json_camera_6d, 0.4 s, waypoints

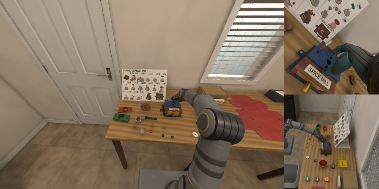R 253 77 773, -1 78 62, 6 -62 78, 50, tips 12 8 105, 19 70 106, 6 70 105. Base. Camera 630, 0 -78 -63
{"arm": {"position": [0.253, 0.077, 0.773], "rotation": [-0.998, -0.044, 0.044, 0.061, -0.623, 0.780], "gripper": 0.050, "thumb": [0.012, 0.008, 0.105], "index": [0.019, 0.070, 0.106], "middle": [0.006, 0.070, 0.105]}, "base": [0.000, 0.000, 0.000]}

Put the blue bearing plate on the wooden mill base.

{"arm": {"position": [0.253, 0.078, 0.773], "rotation": [-0.998, -0.043, 0.043, 0.060, -0.622, 0.780], "gripper": 0.037, "thumb": [0.012, 0.007, 0.105], "index": [0.019, 0.071, 0.105], "middle": [0.006, 0.071, 0.105]}, "base": [0.000, 0.000, 0.000]}
